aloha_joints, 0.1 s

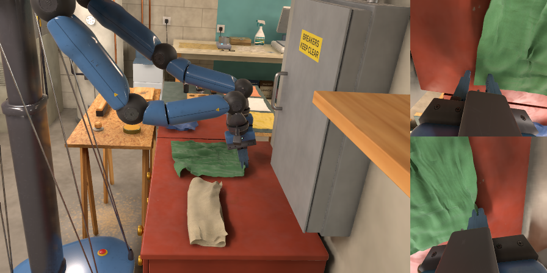R joints -4 28 73 -1 -87 -86, 654 -180 948, 25 0 -97, 97 -1 25, 2. L joints -20 51 31 -1 -81 -71, 657 7 934, 1 1 -100, -100 1 -1, 38. Torso joints 776. Base. Camera 418 -1292 1530, 8 91 -40, 100 -6 6
[-0.350, 0.885, 0.540, -0.010, -1.418, -1.233, 0.40, -0.067, 0.489, 1.281, -0.012, -1.523, -1.500, 0.02, 0.776, 0.000, 0.000, 0.000]

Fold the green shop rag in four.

[-0.351, 0.876, 0.544, -0.012, -1.405, -1.232, 0.35, -0.067, 0.492, 1.274, -0.012, -1.522, -1.499, 0.00, 0.776, 0.000, 0.000, 0.000]
